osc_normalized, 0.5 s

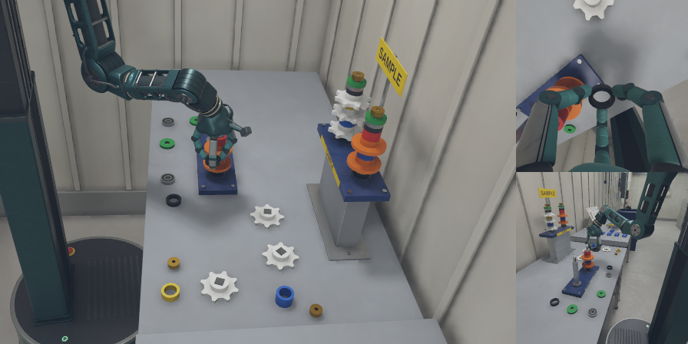R 382 -194 144, 0 -1 -100, -95 -30 0, 36, tips 0 -27 152, 23 13 152, -23 13 152. Base. Camera 158 -1297 995, 24 75 -62, 97 -24 9

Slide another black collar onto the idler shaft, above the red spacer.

[0.132, 0.316, 0.516, 0.000, 0.000, 0.000, 0.71, 0.000, 0.000, 0.000, 0.000, 0.000, 0.000, 0.000, 0.000, 0.000, 0.000, 0.000, 0.000]
